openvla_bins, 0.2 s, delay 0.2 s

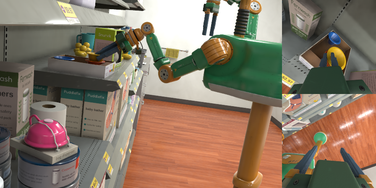R 325 -295 1450, -12 97 23, 56 -12 82, 80. L -174 -158 1241, -88 46 10, -33 -76 56, 12. Camera 478, 13 -97 -23

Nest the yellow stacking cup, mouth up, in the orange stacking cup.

128 128 128 128 128 128 255 128 128 128 127 128 129 23
